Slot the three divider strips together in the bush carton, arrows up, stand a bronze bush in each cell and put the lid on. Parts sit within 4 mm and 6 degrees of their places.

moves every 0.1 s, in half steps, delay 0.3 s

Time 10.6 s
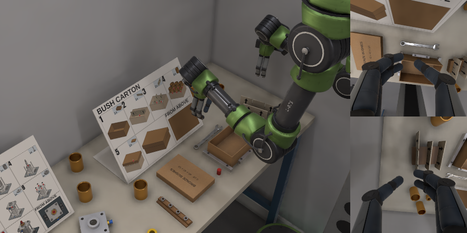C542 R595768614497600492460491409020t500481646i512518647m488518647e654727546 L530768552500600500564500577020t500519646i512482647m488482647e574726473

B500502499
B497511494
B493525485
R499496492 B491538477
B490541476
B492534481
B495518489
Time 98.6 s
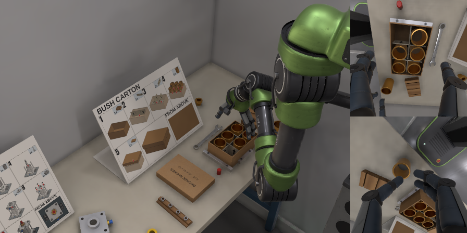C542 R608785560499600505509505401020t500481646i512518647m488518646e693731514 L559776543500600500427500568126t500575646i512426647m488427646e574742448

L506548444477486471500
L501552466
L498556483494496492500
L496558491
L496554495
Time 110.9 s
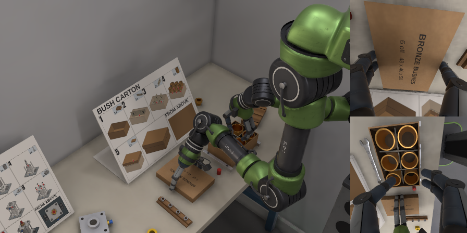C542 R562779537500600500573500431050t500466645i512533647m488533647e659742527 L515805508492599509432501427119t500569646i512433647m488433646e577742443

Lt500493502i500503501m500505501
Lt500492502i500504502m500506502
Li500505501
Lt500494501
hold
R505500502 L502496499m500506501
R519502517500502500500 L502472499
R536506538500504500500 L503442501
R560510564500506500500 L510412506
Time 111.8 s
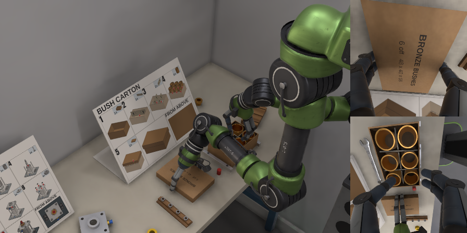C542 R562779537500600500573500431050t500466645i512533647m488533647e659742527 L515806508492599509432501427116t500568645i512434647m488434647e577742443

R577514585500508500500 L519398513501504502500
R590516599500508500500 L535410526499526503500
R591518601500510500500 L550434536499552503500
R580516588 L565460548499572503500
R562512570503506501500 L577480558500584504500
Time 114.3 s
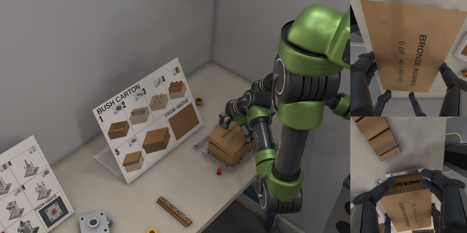C542 R584783562500600500567500426050t500466645i512533647m488533647e675738517 L561786544507598516428494569116t500568645i512434647m488434646e575741437

L500512500
L500506504
L501502506
L502500508
L501502506497500499500
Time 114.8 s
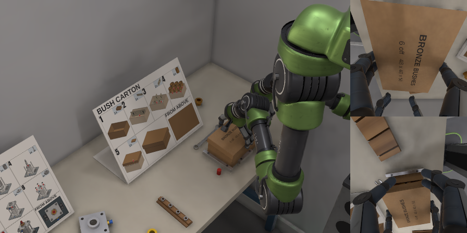C542 R584783562500600500567500426050t500466645i512533647m488533647e675738517 L561789544509598516428495569116t500568645i512434647m488434646e575741437

L500506504493500499500
L500508504490500498500
L499510503488500497500
L499512503
L500514500493500499500
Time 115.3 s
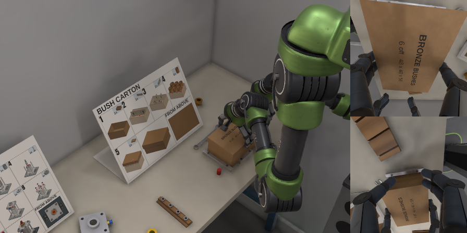C542 R584783562500600500567500426050t500466645i512533647m488533647e675738517 L561790545509599514428497569116t500568645i512434647m488434646e575741438

L499516498
L501518497
L500520496
L501518497
L501514497
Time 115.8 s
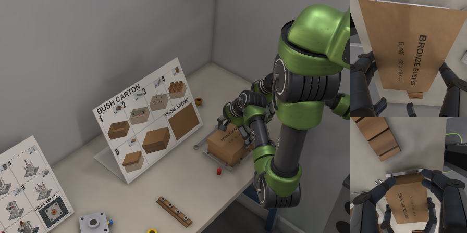C542 R584783563500600500567500426050t500466645i512533647m488533647e675738517 L561792545510599509428501569116t500567645i512434646m488434646e574742442

L501508497
hold
hold
hold
Lt500496501i500504501m500504501
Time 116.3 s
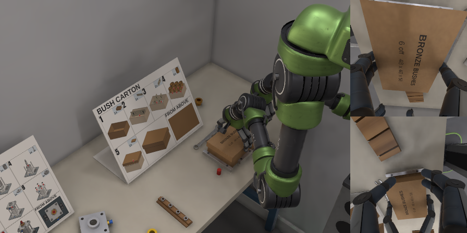C542 R584783563500600500567500426050t500466645i512533647m488533647e675738517 L561795545510599509428501569116t500567645i512434646m488434646e574742442

L502500499t500499500i500501500m500501500
Lt500501500i500499500m500499500
L502496499t500502500i500498500m500498500
L501476497t500503500i500497500m500497500
L497452495t500504500i500496500m500496500
L488424484497500504500t500505500i500494500m500494500
L475406472495500507500
L462398458490500511500
L452398447486500513500
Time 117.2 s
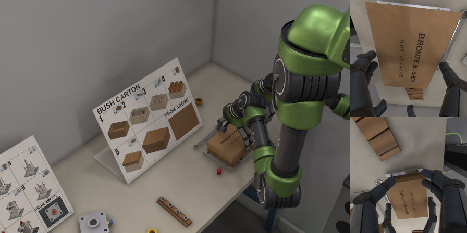C542 R584783563500600500567500426050t500466645i512533647m488533647e675738517 L560792545510599509428501569126t500572645i512429646m488429646e574742442

L455412448486500513500
L463432456488500512500
L476458469
hold
hold
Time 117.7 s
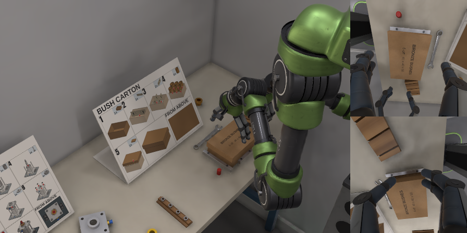C542 R584783562500600500567500426050t500466645i512533647m488533647e675738517 L553774537503600503428500569126t500575645i512425646m488425646e575742441

L498496496
hold
hold
R509482509t500496500i500504500m500504500 L502498499
R518464520t500492500i500508500m500508500
R529446533i500508500
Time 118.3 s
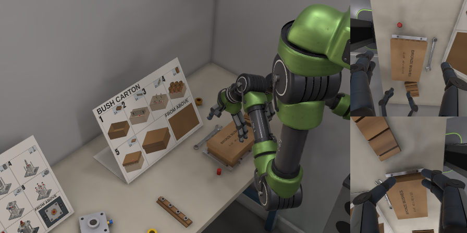C542 R584783562500600500567500426050t500466645i512533647m488533647e675738517 L550770534500600500428500569126t500575645i512425646m488425646e575742441

R534436539
R534436539
R529444533
R521462521
R512478512
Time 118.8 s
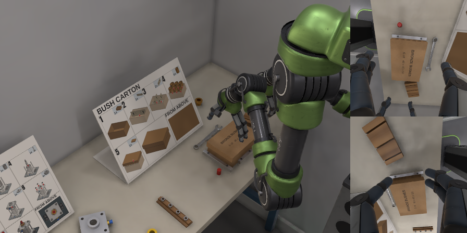C542 R588776567500600500567500426065t500459645i512540647m488541647e675738515 L550770534500600500428500569126t500575645i512425646m488425646e575742441

hold
hold
hold
hold
hold
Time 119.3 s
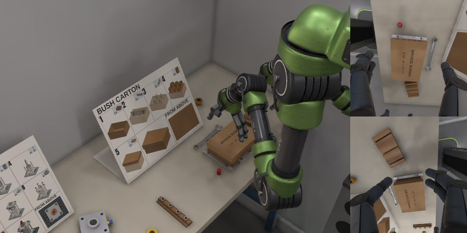C542 R591770571500600500567500426065t500458645i512541647m488541647e673738513 L550770534500600500428500569126t500575645i512425646m488425646e575742441

hold
hold
hold
hold
hold
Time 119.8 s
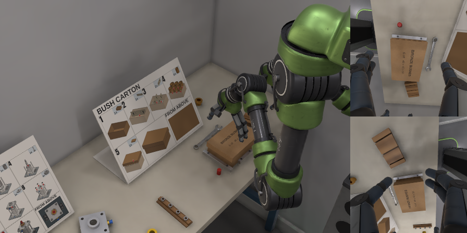C542 R591770571500600500567500426065t500458645i512541647m488541647e672738513 L550770534500600500428500569126t500575645i512425646m488425646e575742441

hold
hold
hold
hold
hold
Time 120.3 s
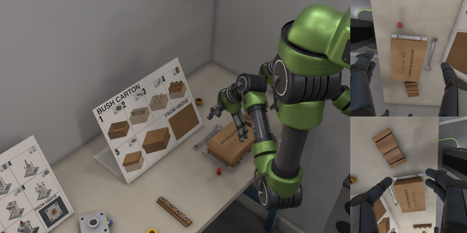C542 R591770571500600500567500426065t500458645i512541647m488541647e672738513 L550770534500600500428500569126t500575645i512425646m488425646e575742441

done
